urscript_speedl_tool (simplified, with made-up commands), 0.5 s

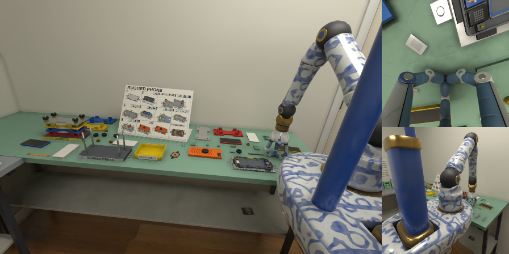R 456 501 829, 0 100 0, -57 0 82, 6, tips 0 -11 133, 10 5 132, -9 5 133. Base. Camera 504, 2 40 92, 100 -5 0

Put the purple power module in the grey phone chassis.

speedl(in_tool([0.012, 0.000, -0.060, 0.00, 0.00, -0.18]), a=5)
rq_move(255)
set_thumb([0.000, 0.000, 0.000])
set_index([0.000, 0.000, 0.000])
set_middle([0.000, 0.000, 0.000])
set_base([0.000, 0.000, 0.000])
